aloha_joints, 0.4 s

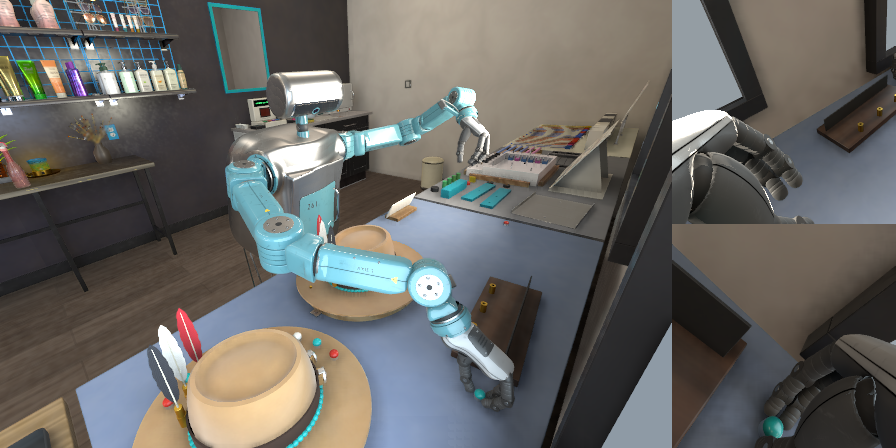R joints 93 35 -84 52 63 -53 35, 745 -340 815, 0 0 -100, 98 -18 0, 16, tips 15 30 124, 24 62 126, 6 61 125. L joints 104 61 -61 93 104 -76 22, 561 262 1062, -14 -40 -91, -94 34 -1, 25, tips 15 -27 124, 24 -66 126, 6 -67 125. Torso joints 186. Base. Camera 751 -749 1320, -52 74 -44, 83 55 -6
[1.818, 1.070, -1.070, 1.620, 1.814, -1.333, 0.382, 0.26, 0.015, -0.027, 0.124, 0.024, -0.066, 0.126, 0.006, -0.067, 0.125, 1.630, 0.610, -1.459, 0.910, 1.095, -0.919, 0.607, 0.17, 0.015, 0.030, 0.124, 0.024, 0.062, 0.126, 0.006, 0.061, 0.125, 0.186, 0.000, 0.000, 0.000]

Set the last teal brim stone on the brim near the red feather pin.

[1.818, 1.070, -1.070, 1.619, 1.814, -1.333, 0.382, 0.26, 0.015, -0.026, 0.124, 0.025, -0.066, 0.126, 0.006, -0.067, 0.125, 1.629, 0.609, -1.459, 0.908, 1.095, -0.918, 0.606, 0.00, 0.015, 0.034, 0.124, 0.024, 0.056, 0.126, 0.006, 0.057, 0.125, 0.186, 0.000, 0.000, 0.000]
